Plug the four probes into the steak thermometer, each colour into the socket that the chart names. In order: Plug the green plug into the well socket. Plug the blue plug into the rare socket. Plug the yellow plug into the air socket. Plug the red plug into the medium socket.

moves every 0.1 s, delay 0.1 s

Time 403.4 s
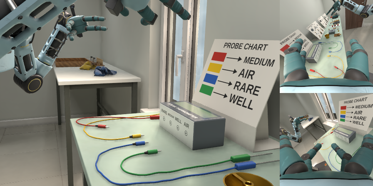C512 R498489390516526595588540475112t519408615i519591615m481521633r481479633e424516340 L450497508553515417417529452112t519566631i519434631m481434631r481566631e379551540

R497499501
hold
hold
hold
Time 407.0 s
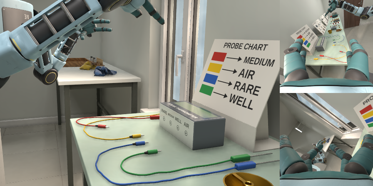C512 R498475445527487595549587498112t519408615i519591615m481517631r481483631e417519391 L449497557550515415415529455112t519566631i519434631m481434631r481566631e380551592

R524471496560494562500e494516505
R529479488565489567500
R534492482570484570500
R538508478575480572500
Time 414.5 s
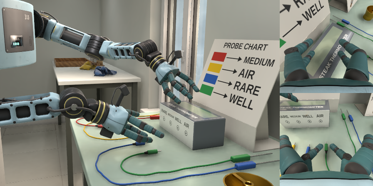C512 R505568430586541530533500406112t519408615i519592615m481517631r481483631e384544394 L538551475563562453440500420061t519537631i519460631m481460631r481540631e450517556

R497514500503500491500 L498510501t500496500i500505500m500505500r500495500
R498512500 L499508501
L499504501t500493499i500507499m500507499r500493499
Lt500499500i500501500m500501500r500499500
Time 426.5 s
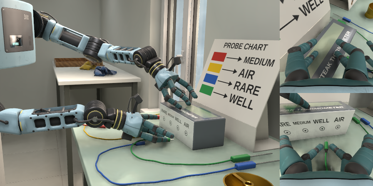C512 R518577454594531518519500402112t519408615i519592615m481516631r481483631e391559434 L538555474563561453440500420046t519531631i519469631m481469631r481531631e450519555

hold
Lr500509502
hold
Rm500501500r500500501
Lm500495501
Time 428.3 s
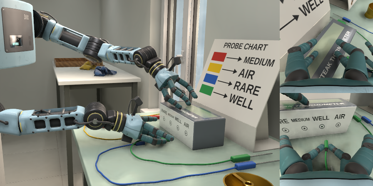C512 R518578454593531518519500402112t519408615i519592615m481511630r481488629e391559433 L538555474563561453440500420046t519531631i519469631m481469631r481531631e450519555

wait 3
R498492500 Lr500510501
R495484499500499500500
R491475497500496500500
R490473498500493500500
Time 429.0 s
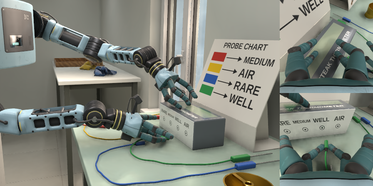C512 R517576454593531518519500402112t519408615i519592615m481511630r481488629e390559433 L538555474563561453440500420046t519531631i519469631m481469631r481531631e450519555

R496481501500489500500 Lm500493501
R504492504500487499500
R511500505500490499500
R512504505500494500500
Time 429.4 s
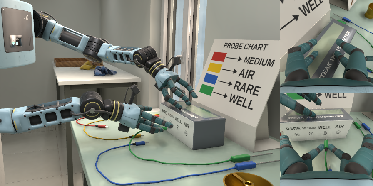C512 R515569454591531528530500404112t519408615i519592615m481511630r481488629e391558423 L538555474563561453440500420046t519531631i519469631m481469631r481531631e450519555

R509503504
hold
hold
hold
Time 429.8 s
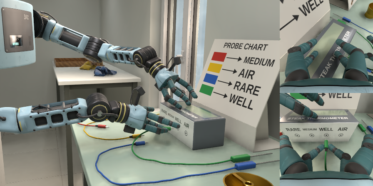C512 R519570455589531533535500406112t519408615i519592615m481511630r481488629e395556420 L538555474563561453440500420046t519531631i519469631m481469631r481531631e450519555

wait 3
R504500501
R507500502
R509500503 Lr500511502
R508500503
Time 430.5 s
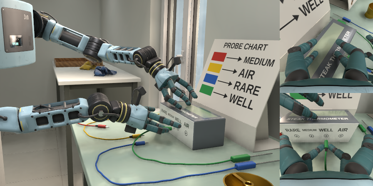C512 R520570456589531533535500406112t519408615i519592615m481511630r481488629e396555420 L538555474563561453440500420046t519531631i519469631m481469631r481531631e450519555

R508500503
R507500503 Lr500511501
R507500503
R506500503
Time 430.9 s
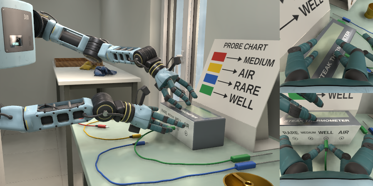C512 R523570457589531533535500406112t519408615i519592615m481511630r481488629e399555421 L538555474563561452440500420046t519531631i519469631m481469631r481531632e450519555

hold
hold
hold
Lr500512501
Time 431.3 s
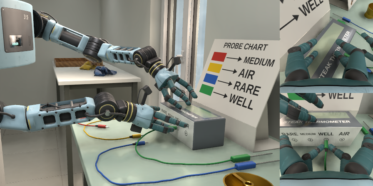C512 R524570457589531533535500406112t519408615i519592615m481511629r481488629e400554422 L538555474563561453440500420046t519531631i519469631m481468631r481531632e450519555

hold
Lr500512501
Rm500507500r500493500 Lr500512500
Rm500506498r500493499
hold
R500501500m500505500r500496500 Lr500512500
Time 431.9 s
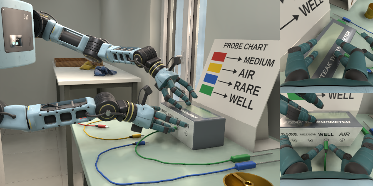C512 R524570457589531533535500406112t519408615i519592615m481515629r481483629e401554422 L538555474563561453440500420046t519531631i519469631m481469631r481531631e450519555

Rm500502502r500500502 Lm500494501
Rm500500502r500502502
Rm500499502r500502502
hold
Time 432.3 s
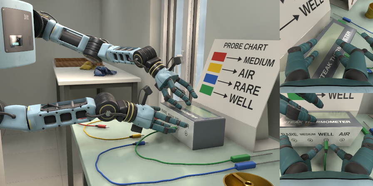C512 R524570457589531533535500406112t519408615i519592615m481518630r481482630e400554422 L538555475564561453440500420046t519531631i519469631m481469631r481532631e450519555

Rm500499501 Lm500493501
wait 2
R497501499501500499500 Lr500511501
R494501498
R491502498501500498500
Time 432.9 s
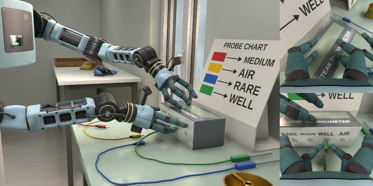C512 R524570457589530533535500406112t519408615i519592615m481517631r481483631e400554421 L538555475564561453440500420046t519531631i519469631m481469631r481532631e450519555

R491502498501500498500
Lm500492501
R497501499
hold
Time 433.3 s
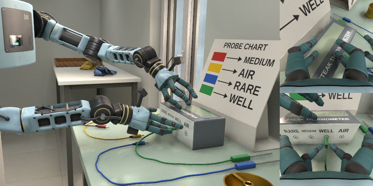C512 R521570456590528533535500406112t519408615i519592615m481517631r481483631e397555420 L538555475564561453440500420046t519531631i519469631m481469631r481532631e450519555

hold
Lr500511501
hold
Rm500486495r500513496
Rr500514495
Rm500486494r500514494
Rm500487493r500514493
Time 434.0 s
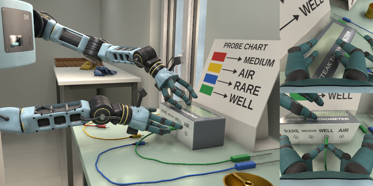C512 R521570456590528533535500406112t519408615i519592615m481509629r481490629e397555420 L538555474563561453440500420046t519531631i519469631m481469631r481531631e450519555

Rm500487493
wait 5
R503500501
R505499502
R507499503 Lr500510502
R509499504 Lm500492501
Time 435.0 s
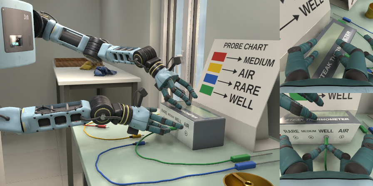C512 R521570456590528533535500406112t519408615i519592615m481508628r481491628e397555420 L538555474564561453440500420046t519531631i519469631m481469631r481531631e450519555

R511500504 Lm500492500
R511500505 Lr500512501
R509500504 Lr500513501
Lm500495500
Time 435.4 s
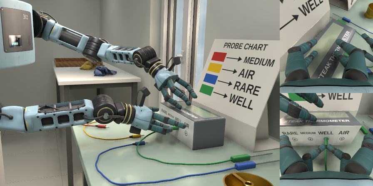C512 R523570457590529533535500406112t519408615i519592615m481508627r481491628e400554421 L538555474563561453440500420046t519531631i519469631m481466631r481530632e450519555

R503500501 Lm500497500
R499500500 Lm500499500r500514500
R497500499
R496500499 Lm500500501
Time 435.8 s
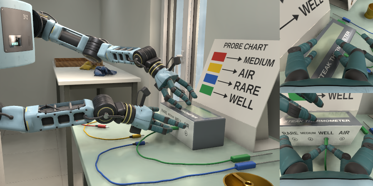C512 R523570457590529533535500406112t519408615i519592615m481509627r481491628e399554421 L538555474563561453440499420046t519531631i519469631m481465631r481531632e450519555

R498500500 Lm500499501
R500500500 Lm500499501
hold
Lm500499501r500510501
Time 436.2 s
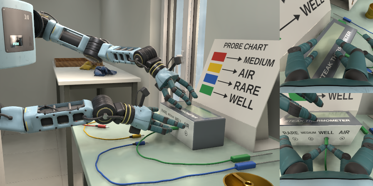C512 R523570457590528533535500406112t519408615i519592615m481509628r481491628e399555421 L538555475564561453441500419046t519531631i519469631m481467631r481533631e450519555

Lr500509501
R500500500
Lm500500501
Lr500509501
Lr500508501
Lm500501500r500508500
hold
R500500499 Lm500502500
Lr500507500
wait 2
Rm500506499r500494499 Lm500503501r500506501
hold
Lm500503500r500505501
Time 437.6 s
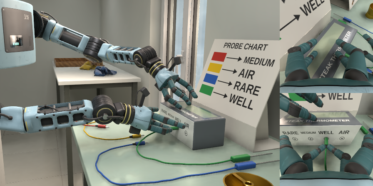C512 R523570457590528533535500406112t519408615i519592615m481509628r481490628e399555421 L538555475564561453441500419046t519531631i519469631m481467631r481533631e450519555

Rm500508500r500492500 Lm500504500
Rm500505502r500496502
Rm500501503r500498503 Lr500505501
Rm500498502r500502502 Lm500505500r500504501
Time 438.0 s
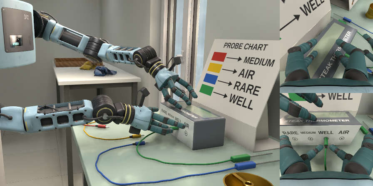C512 R523570457590528533535500406112t519408615i519592615m481517627r481483628e399555421 L538555475564561453441500419046t519531631i519469631m481467631r481533631e450519555

Rm500498502r500501502
Rm500500502
Lm500506500
Lr500503501
Lm500506499r500503500
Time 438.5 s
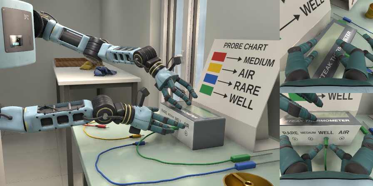C512 R523570457590528533535500406112t519408615i519592615m481517631r481483631e399555421 L538555475564561453441500419046t519531631i519469631m481467631r481533631e450519555

Lm500507499
hold
R495496498 Lr500502500
R487489495
R476484491 Lm500508500
R465482486500501500500e467504486 Lr500501501
R456486482
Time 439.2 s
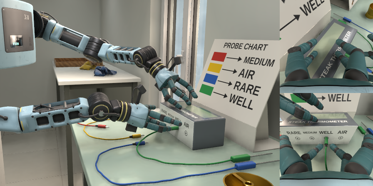C512 R519567455590528533534500406112t519408615i519592615m481517631r481483631e395556419 L538555475564561453441500419046t519531631i519469631m481467631r481533631e450519555

R451492480499502501500 Lr500500501
R452500481 Lm500509499
R457507483499502502500
R464514485 Lm500510499
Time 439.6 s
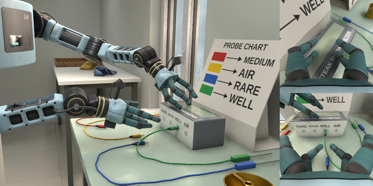C512 R503564449590529531533500405112t519408615i519592615m481517631r481483631e379556414 L538555475564561453441500419046t519531631i519469631m481467631r481532631e450519555

R472519488500501501500 Lr500500499
R481521492 Lr500500499
R489520495 Lm500510499
R494515498 Lm500511499
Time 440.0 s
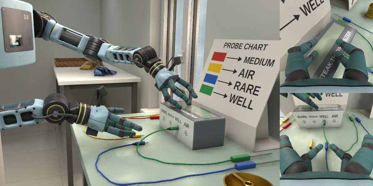C512 R492569444590531530531500405112t519408615i519592615m481517631r481483631e368555411 L538555475564561453441500419046t519531631i519469631m481467631r481532631e450519555

R497509499 L498509500r500499501
R499504500
Lr500498501
Lm500511498
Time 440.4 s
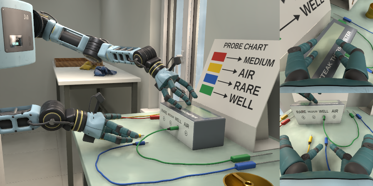C512 R491573444590531530531500405112t519408615i519592615m481517631r481483631e366554410 L538555475564561453441500419046t519531631i519469631m481468631r481532631e450519555

hold
hold
Lr500499501
hold
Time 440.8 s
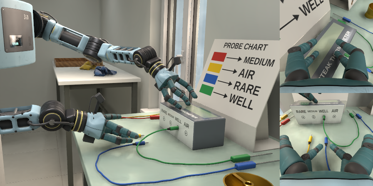C512 R491573443590531530531500405112t519408615i519592615m481517631r481483631e366554410 L538555474563561453440500420046t519531631i519469631m481472630r481531631e450519555

Lm500506500
Lm500505500
Lm500503500
Lm500502500
hold
Lm500501500r500501500
Lm500499500
hold
R501500501 Lm500498500
Lm500498501
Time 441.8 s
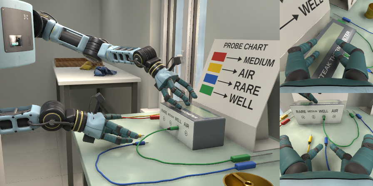C512 R491573443590531530531500405112t519408615i519592615m481517631r481483631e367554410 L538555474563561453440499420046t519531631i519469631m481473630r481530631e450519555

Lm500497501r500502501
Lm500497501
Lm500496501r500503501
Lm500495502
hold
R501503501 Lm500494502r500504501
R502507502500501500500 Lm500493501
R505511503 Lr500505500
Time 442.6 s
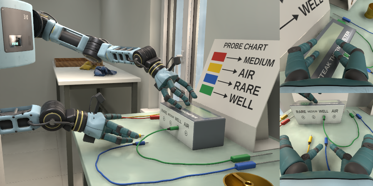C512 R491573444590531530531500405112t519408615i519592615m481517631r481483631e367554410 L538555474563561453441500420046t519531631i519469631m481472631r481530631e450519555

R507512503 Lm500492501
R509510503 Lm500491501
R509506503 Lr500506501
R508504503 Lm500490502
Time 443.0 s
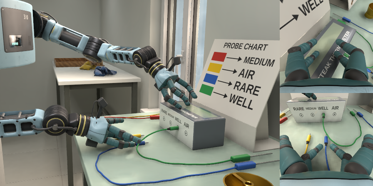C512 R493577444591530529531500405112t519408615i519592615m481517631r481483631e369555412 L538555474563561453441500420046t519531631i519469631m481472631r481530631e450519555

R506502503
R504502502 Lm500489502r500507501
Lm500488501
R501500501 Lr500508501
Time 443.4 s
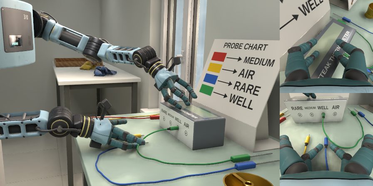C512 R495578445591530529530500405112t519408615i519592615m481517631r481483631e371556413 L538555474563561453441500420046t519531631i519469631m481472631r481529631e450519555

Lm500487501
Lm500486501
Lr500509501
Rm500493500r500507500 Lm500486501
Rm500486495r500514495 Lm500485501r500510501
Rm500486494r500514494
Rm500486494r500514494 Lm500485501r500511501
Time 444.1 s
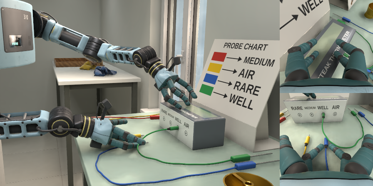C512 R495578445591531529530500405112t519408615i519592615m481512631r481488630e371556413 L538555474563561453440500420046t519531631i519469631m481471631r481529631e450519555

Rm500487493r500513493
Rm500487493r500513493 Lm500485501r500512501
Rm500487493
hold
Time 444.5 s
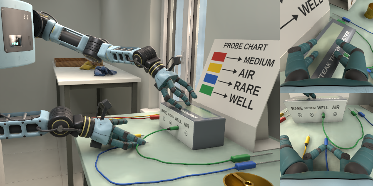C512 R495578445591531529531500405112t519408615i519592615m481508629r481492628e371556413 L538555474563561453440500420046t519531631i519469631m481469631r481529631e450519555

Lm500485501r500513501
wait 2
R495497502 Lr500514501
R489492505 Lm500485501
R485484512 Lr500515501
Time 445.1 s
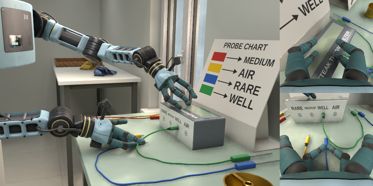C512 R495578445591531529531500405112t519408615i519592615m481508628r481492628e371556413 L538555474563561453440500420046t519531631i519469631m481469631r481529631e450519555

R484477521
R488475533500499499500
R493477541500499498500 Lr500515501
R500481547501498498500 Lr500516501
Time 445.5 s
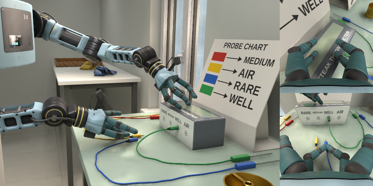C512 R490571451591531529531500405112t519408615i519592615m481506627r481494627e365557419 L538555474563561453440500420046t519531631i519469631m481468631r481530631e450519555

R504487549501498498500e507508538
R505493535e507505526
R503497519e504502513
Re502500503
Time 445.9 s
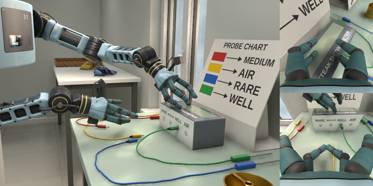C512 R490566467591528531532500405112t519408615i519592615m481506627r481494627e367560432 L538555474563561453440500420046t519531631i519469631m481468631r481530631e450519555

Lr500516500
Lm500487501
Rm500511504r500489504
hold
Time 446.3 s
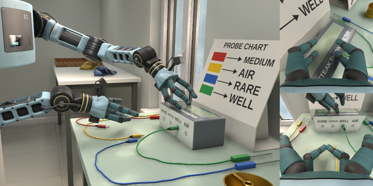C512 R490566468591528531533500406112t519408615i519592615m481506627r481494627e367560433 L538555474563561453440500420046t519531631i519469631m481468631r481532631e450519555

hold
Lr500511501
Lm500489500
Lr500510501
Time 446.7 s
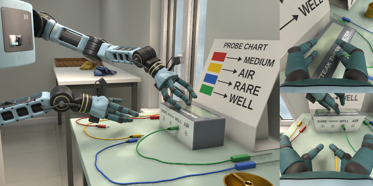C512 R490565468591528531533500406112t519408615i519592615m481516631r481484631e367560433 L538555474563561453440500420046t519531631i519469631m481467632r481534631e450519555

hold
Lm500490500r500509501
hold
Lr500508501
Lm500491501r500507501
Lm500491501
Lm500492501r500506501
Lm500492500
Lm500493500r500505500
R501500492
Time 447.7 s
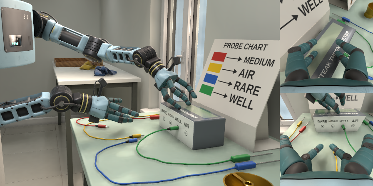C512 R490565468591528531533500406112t519408615i519592615m481516631r481484631e367560433 L537555474563561452440500420046t519531631i519469631m481467631r481534631e450519555

R502499481500499500500 Lr500504500
R503501470499495501500 Lm500494500
R504503464499491502500 Lr500503501
R505508464499488502500
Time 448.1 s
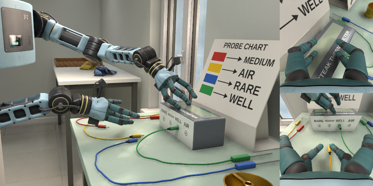C512 R491566462589529534536500407112t519408615i519592615m481516631r481484631e368559426 L538555474563561452440500420046t519531631i519469631m481467631r481534631e450519555

R505513470500488502500 Lm500495501r500502501
R503517478500492501500 Lr500502501
R502519487 Lm500496501r500502501
R501514494 Lm500497501r500501501
